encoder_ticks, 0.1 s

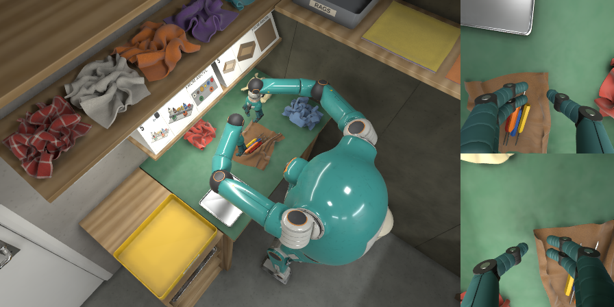R joints 68 52 -54 78 -105 89 38, 541 -264 56, 0 0 -100, -100 1 0, 29, tips 0 -23 146, 12 23 147, -12 22 147. L joints 85 20 -69 72 -103 88 73, 484 -38 66, 0 0 -100, 100 9 0, 29, tips 0 24 145, 12 -22 147, -12 -23 146. Torso joints 477. Base. Camera 11 637 1422, 30 -41 -86, -79 -61 1
2818,2635,1432,2941,850,3066,2476,29,0,-23,146,12,23,147,-12,22,147,3020,2271,1259,2872,873,3053,2884,29,0,24,145,12,-22,147,-12,-23,146,477,0,0,2048

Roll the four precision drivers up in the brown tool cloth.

2817,2634,1431,2939,849,3065,2475,29,0,-23,146,12,22,147,-12,22,146,3018,2279,1260,2871,874,3053,2884,30,0,23,145,12,-23,147,-12,-23,146,477,0,0,2048
